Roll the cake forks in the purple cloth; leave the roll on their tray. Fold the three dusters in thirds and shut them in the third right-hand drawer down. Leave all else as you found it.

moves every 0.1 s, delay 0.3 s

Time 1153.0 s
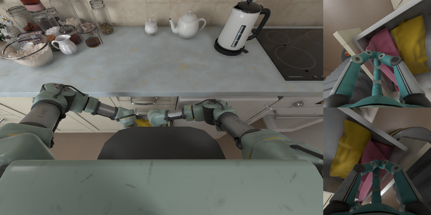C560 R501694312509600497500497400000t500498647i501507646m491501645e558605304 L452692308488599491498509600000t500503647i507496647m493497646e411585307 E500560

R502511490491500500500 L500511493494500500500
R501509492493500500500 L500509495495500501500
R501505495 L500505496
hold
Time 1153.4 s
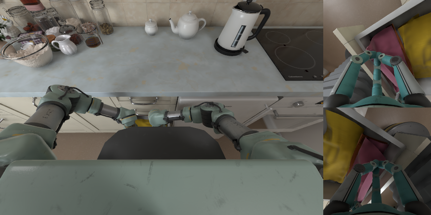C560 R502699307509598485499485401000t500498647i501507646m491501645e556607302 L452697305488598481497518598000t500503647i507496647m493497646e413587307 E500560

L500500498500500500500
hold
hold
R501502499 L499502499
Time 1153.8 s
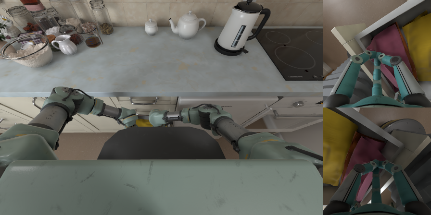C560 R501701306509598481499481402000t500498647i501507646m491501645e555608301 L452698304487597479497521598000t500503647i507496647m493497646e414588307 E500560

R501504499 L499505499
R501507502501501500500 L499508501
R501507505503500500500 L500510503502501500500
R502508508504500500500 L500510505503501500500
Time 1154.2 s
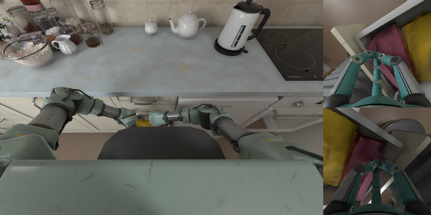C560 R501702306509598481499481402000t500498647i501507646m491501645e555608300 L452699305488597479496521598000t500503647i507496647m493496646e414589306 E500560

R501507509505500500500 L500511506504501500500
R501508510506500500500 L500510507505501500500
R501508509507499500500 L500510507506501501500
R501508509507499500500 L500509508506501501500
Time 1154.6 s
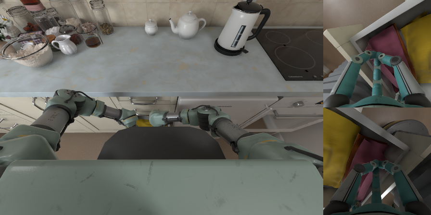C560 R501704309509599486499486401000t500498647i501507646m491501645e554609300 L452703307488598482497517598000t500503647i507496647m493497646e416591305 E500560

R501508509508499500500 L500510508506501501500
R501508509508500500500 L500510508507501500500
R501508508508499500500 L499510508507501500500
R501508509507500500500 L500509507508501500500
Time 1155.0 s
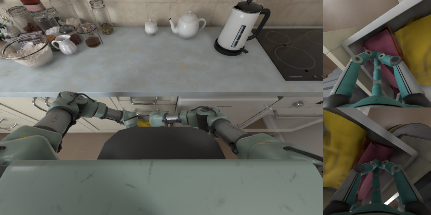C560 R501707313509599494500494400000t500498647i501507646m491501645e552610299 L452707310488599489498511599000t500503647i507496647m493497646e417593305 E500560

R502509509507499500500 L500509508508501500500
R502509509508500500500 L500510507508501501500
R502509508508499500500 L499510508508502501500
R501507506506500500500 L499508506507502501500
